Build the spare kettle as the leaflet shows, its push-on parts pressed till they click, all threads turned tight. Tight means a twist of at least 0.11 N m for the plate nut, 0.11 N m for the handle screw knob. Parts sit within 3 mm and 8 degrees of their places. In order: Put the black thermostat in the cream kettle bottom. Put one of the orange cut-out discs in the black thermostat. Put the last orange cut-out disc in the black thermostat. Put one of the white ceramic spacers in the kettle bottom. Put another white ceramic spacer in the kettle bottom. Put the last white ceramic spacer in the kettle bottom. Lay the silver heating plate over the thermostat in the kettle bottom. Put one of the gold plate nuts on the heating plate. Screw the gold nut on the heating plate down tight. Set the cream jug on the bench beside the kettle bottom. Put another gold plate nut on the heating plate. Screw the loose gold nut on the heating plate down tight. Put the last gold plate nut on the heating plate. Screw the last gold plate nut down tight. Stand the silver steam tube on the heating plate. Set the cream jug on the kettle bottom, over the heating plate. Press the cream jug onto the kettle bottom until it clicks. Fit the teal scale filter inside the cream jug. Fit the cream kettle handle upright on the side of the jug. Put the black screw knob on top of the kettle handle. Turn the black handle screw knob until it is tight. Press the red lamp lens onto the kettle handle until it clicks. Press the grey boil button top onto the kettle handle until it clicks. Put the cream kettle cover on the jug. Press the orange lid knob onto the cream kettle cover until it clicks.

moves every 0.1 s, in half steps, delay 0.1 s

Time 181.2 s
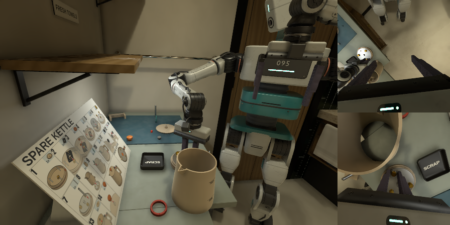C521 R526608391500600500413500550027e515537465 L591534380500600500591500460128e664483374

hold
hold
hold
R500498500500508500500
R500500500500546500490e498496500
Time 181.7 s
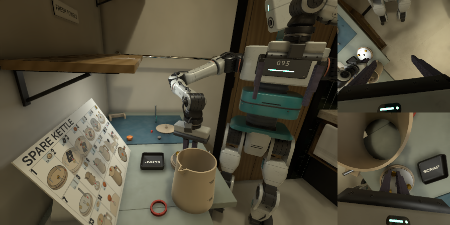C521 R526608391500600500412500547018e515537465 L591534380500600500591500460128e664483374

R500500500500586500500
R500500500500604500500
R500502500500608500500
R500502500500610500500
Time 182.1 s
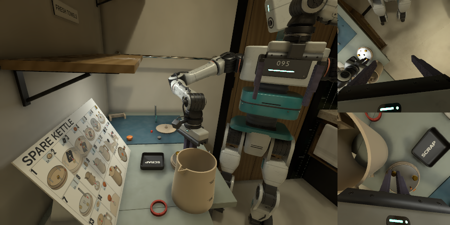C521 R526608391500600500456500590018e515538465 L591534380500600500591500460128e664483374

R500502500500610500500
R500504500500610500500
R500504500500608500500
R500504500500608500500
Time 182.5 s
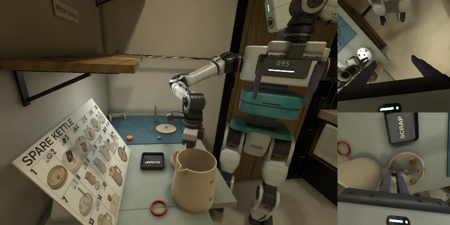C521 R526608391500600500537500593018e516541465 L591534380500600500591500460128e664483374

R500506500500610500500
R500506502500610500500e504510504
R500506502500608500500
R500508502500608500500
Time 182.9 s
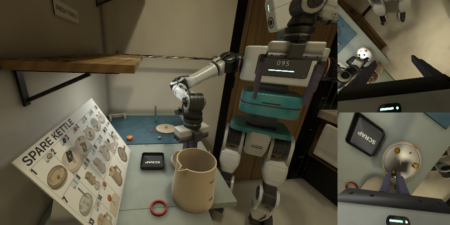C521 R526608391500600500593500537018e518544465 L591534380500600500591500460128e664483374

R500508502500610500500
R500508502500610500500
R500510502500608500500
R502510502500608500500
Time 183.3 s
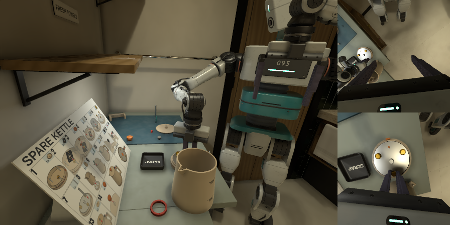C521 R526608391500600500590500457018e519547465 L591534380500600500591500460128e664483374

R502510502500608500500
R502510502500608500500e510516500
R502510502500610500500
R502510500500610500500
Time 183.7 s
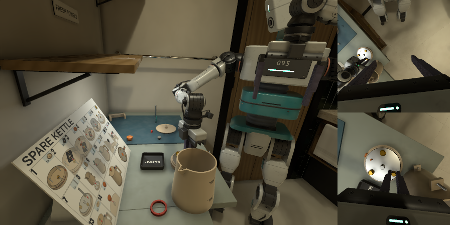C521 R526608391500600500530500405018e522551465 L591534380500600500591500460128e664483374

R502510500500602500500
R502510500500564500500
R502508500500524500500
hold
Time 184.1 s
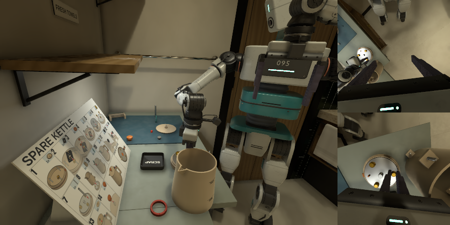C521 R526608391499600500472500404018e524554465 L591534380500600500591500460128e664483374

R502508500500500498500
hold
hold
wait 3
R500508500500538500500
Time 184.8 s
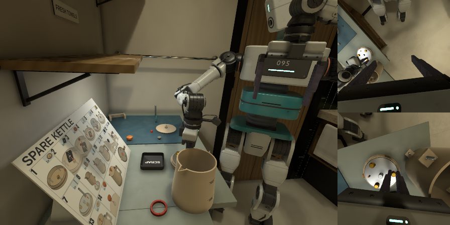C521 R526608391500600500471500404017e525555465 L591534380500600500591500460128e664483374

R500508500500570500500
R500508500500554500500
hold
hold
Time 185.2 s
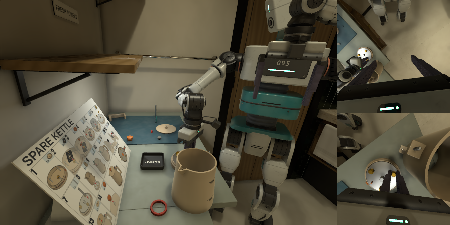C521 R526608391500600500442500418017e526557464 L591534380500600500591500460128e664483374

hold
R500500500500500500500
hold
hold
hold
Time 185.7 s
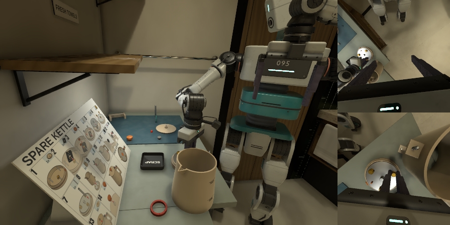C521 R526608391500600500441500419017e527557464 L591534380500600500591500460128e664483374

R500502500500500500510
hold
hold
hold
R500496500
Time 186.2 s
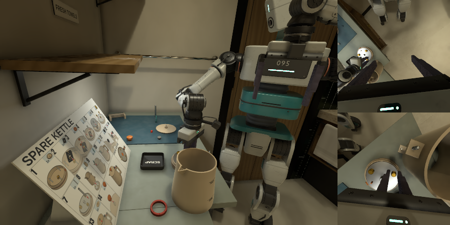C521 R526609391500600500441500419027e527557464 L591534380500600500591500460128e664483374

R500486500500502500500
R498470504
R495450516e472468509
R486442537502502502500e453450528
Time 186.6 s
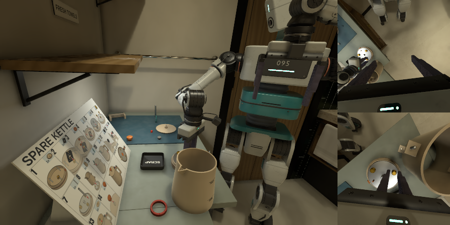C521 R526604392500600500440500420027e526556464 L591534380500600500591500460128e664483374

R475452569504504504500e443440561
R471466598504504504500e442436593
R466472614504502502500e451436611
R464474622504502502500
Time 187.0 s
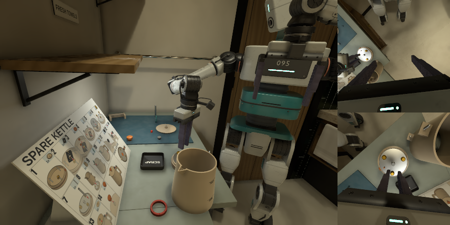C521 R520594408496600502439499421027e515544477 L591534380500600500591500460128e664483374

R464476622504504504500
R462478622504504504500
R462480622506504504500
R462480622506504504500
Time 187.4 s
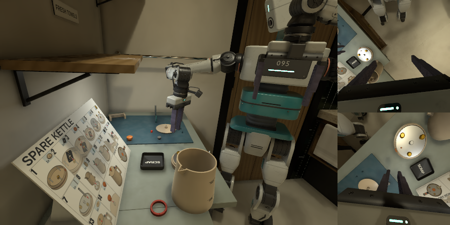C521 R512589435493600504437499423027e509528503 L591534380500600500591500460128e664483374

R462482622506504504500
R462482622e552338576
R462484624504504504500
R460486624504504504500
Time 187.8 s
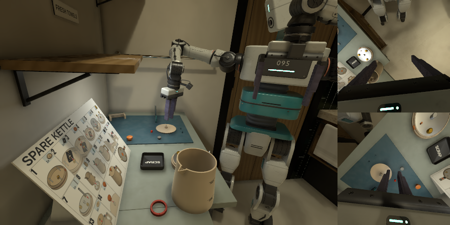C521 R504585461491599508435500424027e516495524 L591534380500600500591500460128e664483374

R460488624504504504500
R460488622504504506500
R462490622506504506500
R462492624506504504500
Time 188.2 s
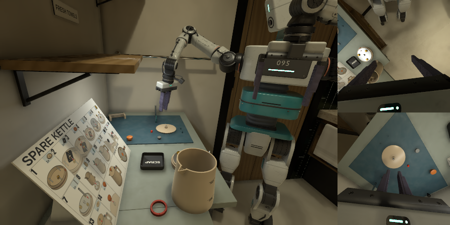C521 R496583488487599511432499426027e532475534 L591534380500600500591500460128e664483374

R462496624506504504500
R462498622506504504500e543490528
R464498618504502504500
R467502606504502504500
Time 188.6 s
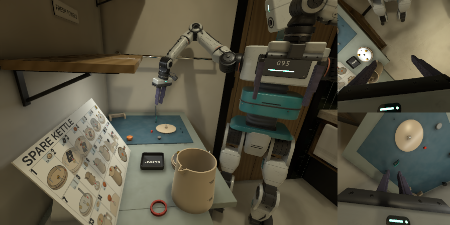C521 R487582515485598514430500428027e543469541 L591534380500600500591500460128e664483374

R474514583504504504500
R483526555504502504500e490502496
R491530526
R496526508
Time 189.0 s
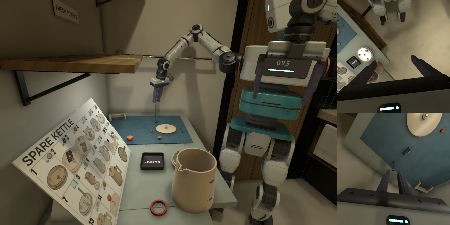C521 R483586531483597517429500429027e546470544 L591534380500600500591500460128e664483374

hold
hold
hold
R500500500
hold
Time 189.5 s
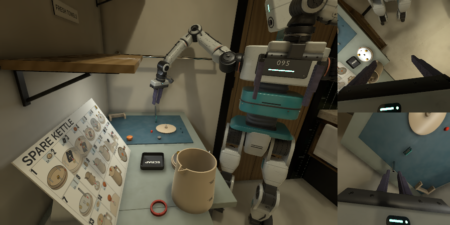C521 R482588532483597517429500429027e544471543 L591534380500600500591500460128e664483374

hold
R500510500
R502524500502502500500
R500542502
R500554502
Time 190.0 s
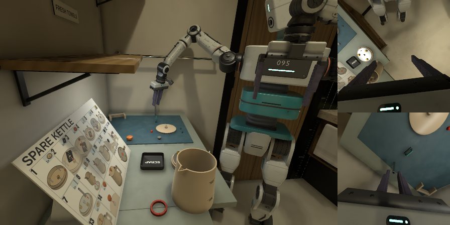C521 R482592532483597518429500430027e542472542 L591534380500600500591500460128e664483374

R500550502
R500538502
R500522500
R500510498500500500473
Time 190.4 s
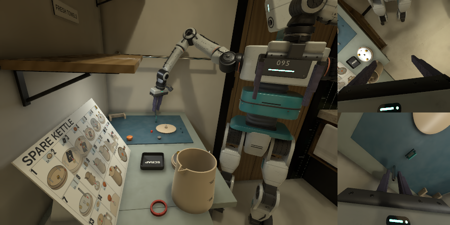C521 R483602532483597518429501430027e536477541 L591534380500600500591500460128e664483374

hold
hold
R500498502
hold
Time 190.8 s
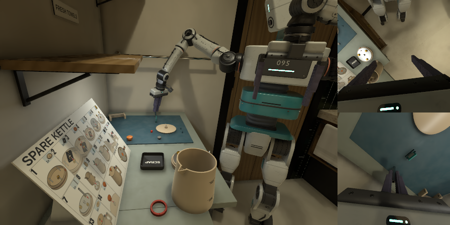C521 R482602532483597518429501430011e535478540 L591534380500600500591500460128e664483374

hold
R500498500
R500488500
R500474498
R503456488500492500500
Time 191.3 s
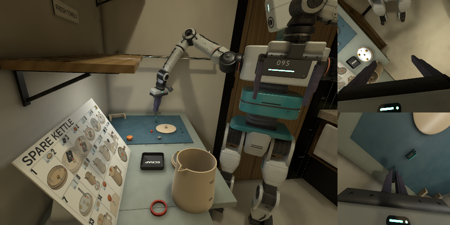C521 R482601532483597518429501430011e536477540 L591534380500600500591500460128e664483374

R511446473500482500500
R521454445500474500500
R532470416500468500500
R537478396500464500500
